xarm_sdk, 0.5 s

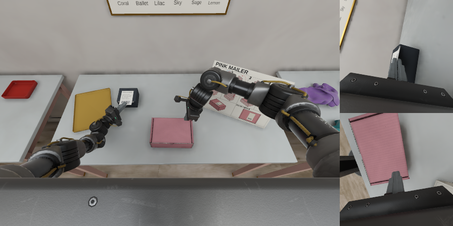R 497 -88 146, 0 20 -98, 100 0 0, 0. L 632 278 80, 86 -50 -12, -14 0 -99, 0. Base. Head 0 59. Camera 118 0 830, 52 0 -86, 0 -100 0
right.set_servo_cartesian([497.1, -87.6, 146.4, 179.8, -11.7, 89.9])
right.set_gripper_position(0)
left.set_servo_cartesian([631.5, 278.0, 79.6, -96.8, -3.9, -119.8])
left.set_gripper_position(1)
base.move(0.0, 0.0, 0.0)
head.move(0.0, 59.0)

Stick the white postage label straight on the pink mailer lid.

right.set_servo_cartesian([497.2, -87.7, 146.3, 179.8, -11.7, 89.9])
right.set_gripper_position(2)
left.set_servo_cartesian([623.7, 274.3, 142.8, -96.8, -3.9, -119.8])
left.set_gripper_position(3)
base.move(0.1, 0.0, 0.0)
